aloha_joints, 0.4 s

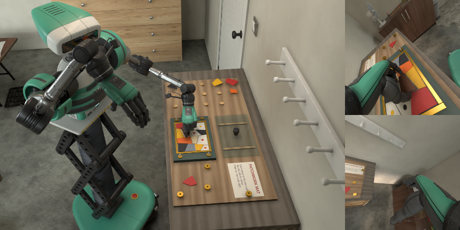R joints 124 44 -71 66 -99 104 -160, 508 -305 640, 0 0 -100, 100 0 0, 96, tips 15 -12 123, 21 106 124, 4 106 125, -13 107 122, -28 104 102. L joints 5 45 -13 103 71 -68 -47, 414 244 53, -1 1 -100, -48 88 1, 37, tips 15 -10 124, 15 -82 125, 6 -43 71, -10 -41 64, -21 -39 57. Torso joints 389. Base. Camera 1012 -924 1319, -38 65 -66, 88 47 -4
[0.088, 0.788, -0.225, 1.796, 1.239, -1.186, -0.823, 0.39, 0.015, -0.010, 0.124, 0.015, -0.082, 0.125, 0.006, -0.043, 0.071, -0.010, -0.041, 0.064, -0.021, -0.039, 0.057, 2.171, 0.766, -1.240, 1.147, -1.735, 1.817, -2.789, 1.00, 0.015, -0.012, 0.123, 0.021, 0.106, 0.124, 0.004, 0.106, 0.125, -0.013, 0.107, 0.122, -0.028, 0.104, 0.102, 0.389, 0.000, 0.000, 0.000]

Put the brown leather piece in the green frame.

[0.079, 0.787, -0.222, 1.799, 1.229, -1.173, -0.814, 0.39, 0.016, -0.010, 0.124, 0.015, -0.082, 0.125, 0.006, -0.043, 0.071, -0.010, -0.041, 0.064, -0.021, -0.039, 0.057, 2.171, 0.766, -1.240, 1.147, -1.735, 1.817, -2.789, 1.00, 0.015, -0.012, 0.123, 0.021, 0.106, 0.124, 0.004, 0.106, 0.125, -0.013, 0.107, 0.122, -0.028, 0.104, 0.102, 0.389, 0.000, 0.000, 0.000]
